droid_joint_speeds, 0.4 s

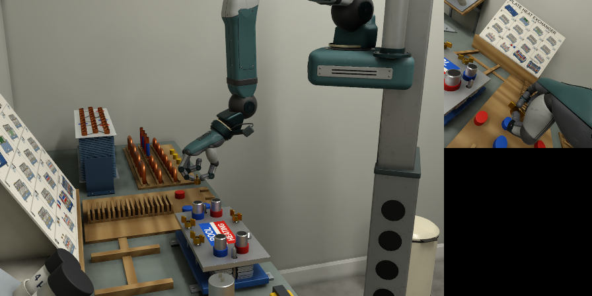R joints -46 63 119 -48 13, 382 361 91, 1 20 -98, 81 58 12, 4, tips 18 33 106, 18 60 108, 6 44 64. Torso joints 841. Base. Camera -93 1444 526, 34 -90 -28, -94 -35 0

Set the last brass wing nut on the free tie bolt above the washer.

[-0.52, -0.18, -0.01, 0.19, 0.00, 1.00, 0.000, 0.000, 0.000, 0.000, 0.000, 0.000, 0.000, 0.003, -0.004, 0.000, 0.000, 0.000, 0.000]
